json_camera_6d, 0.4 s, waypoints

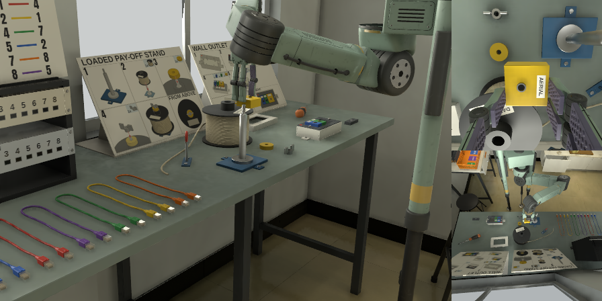R 57 -164 1457, -2 95 31, -63 22 -74, 49. Base. Camera 464, 1 -95 -31
{"arm": {"position": [0.057, -0.164, 1.457], "rotation": [0.775, 0.212, -0.595, -0.631, 0.222, -0.743], "gripper": 0.049}, "base": [0.000, 0.000, 0.000]}

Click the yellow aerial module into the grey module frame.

{"arm": {"position": [0.158, -0.176, 1.528], "rotation": [0.203, 0.307, -0.930, -0.979, 0.049, -0.197], "gripper": 0.037}, "base": [0.000, 0.000, 0.000]}
